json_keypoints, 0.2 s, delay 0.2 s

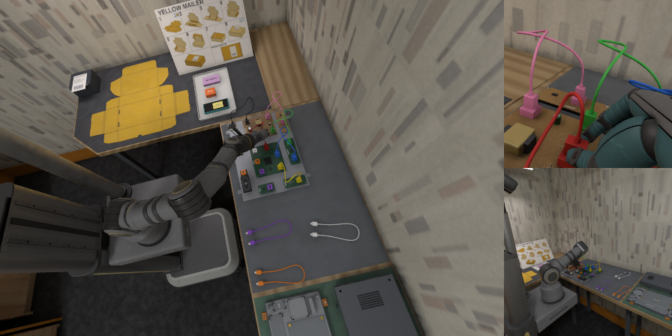R 549 303 35, 14 58 -81, 99 -6 13, 0, tips 16 32 103, 14 48 105, 5 38 52. Base. Camera 490 -239 903, -2 41 -91, 97 -22 -12
{"arm": {"points": [532.0, 234.5, 132.0, 539.2, 304.1, 34.0, 559.0, 302.9, 36.6], "thumb": [15.6, 32.0, 102.8], "index": [13.9, 48.3, 105.5], "middle": [5.5, 38.1, 52.5]}, "base": [0.0, 0.0, 0.000]}

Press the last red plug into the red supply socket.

{"arm": {"points": [531.3, 234.7, 132.4, 538.3, 304.4, 34.5, 558.1, 303.3, 37.1], "thumb": [15.9, 39.5, 100.5], "index": [14.9, 38.8, 102.5], "middle": [5.5, 38.0, 53.1]}, "base": [0.0, -0.2, 0.000]}
